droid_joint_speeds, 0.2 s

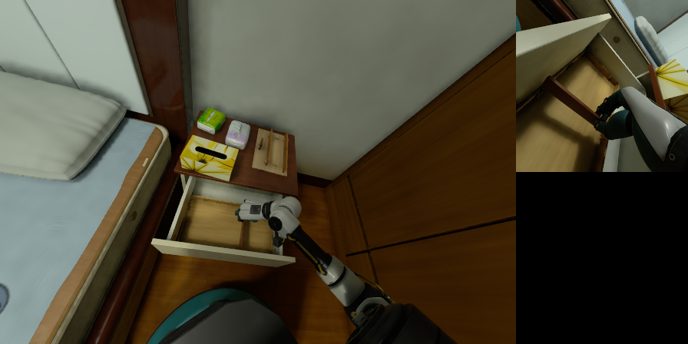R joints 5 36 118 54 -55 -50, 437 -282 82, 14 -6 -99, 57 82 3, 1, tips 16 38 124, 24 54 125, 6 54 125, -10 43 56, -22 42 51. Torso joints 20. Base. Head -33 31. Camera 298 -53 766, 37 -47 -80, -48 -84 26

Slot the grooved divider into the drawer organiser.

[0.07, -0.14, -0.12, -0.07, -0.08, -0.11, 1.00, 0.000, 0.000, 0.000, 0.000, 0.000, 0.000, 0.000, 0.000, 0.000, 0.000, 0.000, 0.000, 0.000, 0.000, 0.000, 0.000, 0.000, 0.000, 0.00, 0.00, 0.00]
